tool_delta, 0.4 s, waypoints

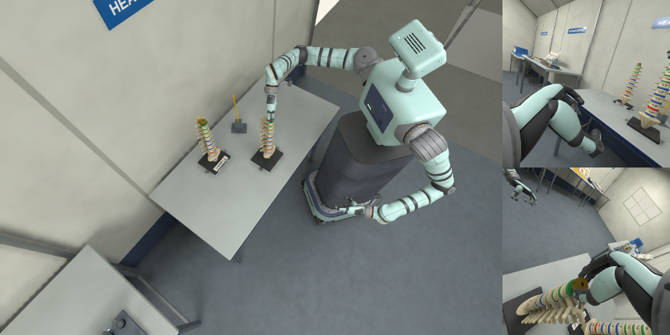R 59 956 765, 0 100 1, -20 1 -98, 20, tips 12 22 104, 20 54 105, 5 56 105. L 381 1183 430, -56 39 73, 83 20 53, 34, tips 13 -7 93, 13 -72 93, 5 -37 62. Base. Camera 2056, -3 89 46, 100 4 0

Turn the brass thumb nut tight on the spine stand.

R500500501500500608485t502517495i499490497m500491497 L500500500500500500501t501500500i500500500m500500499 B500499500
